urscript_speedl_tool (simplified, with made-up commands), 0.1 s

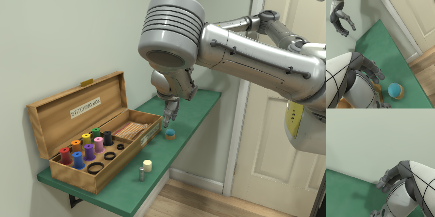R 103 331 1212, -20 98 -2, -76 -14 64, 47, tips 13 19 134, 25 82 136, 7 82 136, -12 83 132. L 35 409 845, -12 99 7, -29 3 -96, 51, tips 13 -17 134, 25 -85 136, 7 -85 136, -12 -85 132. Base. Camera 498, 1 39 92, 100 -3 0

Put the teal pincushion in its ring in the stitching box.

right: speedl(in_tool([0.000, 0.000, 0.000, 0.00, 0.00, 0.00]), a=5)
right: rq_move(140)
right: set_thumb([0.000, 0.000, 0.000])
right: set_index([0.000, 0.000, 0.000])
right: set_middle([0.000, 0.000, 0.000])
right: set_ring([0.000, 0.000, 0.000])
left: speedl(in_tool([0.009, -0.058, 0.057, -0.01, 0.02, 0.26]), a=5)
left: rq_move(128)
left: set_thumb([0.000, 0.000, 0.000])
left: set_index([0.000, 0.000, 0.000])
left: set_middle([0.000, 0.000, 0.000])
left: set_ring([0.000, 0.000, 0.000])
set_base([0.000, 0.000, 0.00])
